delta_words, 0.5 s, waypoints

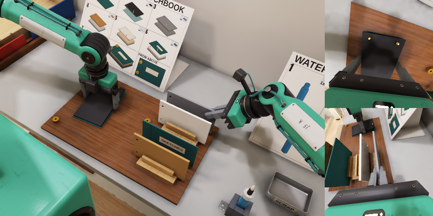R 190 662 551, -61 71 35, 49 0 87, 5. L -151 741 657, 0 100 0, 92 0 -39, 100. Base. Camera 771, 5 76 65, 100 -7 0

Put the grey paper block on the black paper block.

R right 0 tipaway 0 close 5 L down 4 near 1 tipaway 0 open 10 B500500500
